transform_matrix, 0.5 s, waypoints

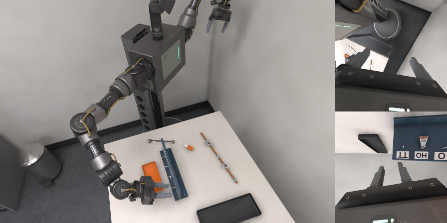R 473 -632 156, 68 56 -48, -72 65 -25, 38. L 293 269 439, -19 -19 -96, 53 80 -26, 110. Base. Camera 705 -869 1029, -40 54 -74, 85 52 -8
right matrix: -0.177 -0.716 0.676 0.473 -0.516 0.652 0.556 -0.632 -0.838 -0.250 -0.484 0.156; gripper: 0.038
left matrix: -0.825 0.533 -0.187 0.293 0.563 0.803 -0.193 0.269 0.048 -0.265 -0.963 0.439; gripper: 0.110
base: 0.000 0.000 0.000

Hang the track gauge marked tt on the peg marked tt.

right matrix: -0.043 -0.806 0.591 0.532 -0.744 0.421 0.520 -0.591 -0.667 -0.417 -0.617 0.181
left matrix: -0.825 0.533 -0.188 0.293 0.563 0.803 -0.193 0.269 0.048 -0.265 -0.963 0.439
